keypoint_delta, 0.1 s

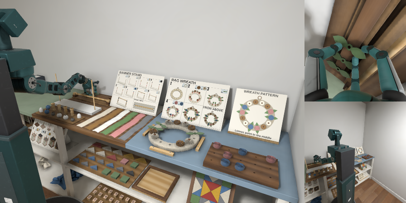R -534 643 1736, 16 94 30, -45 34 -82, 44, tips 0 -47 153, 24 14 156, -14 8 153. Base. Camera 1535, 0 38 93, 100 0 0

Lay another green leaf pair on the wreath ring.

R501502500492505488506495513t500500500i495497499m506497497 B500500500
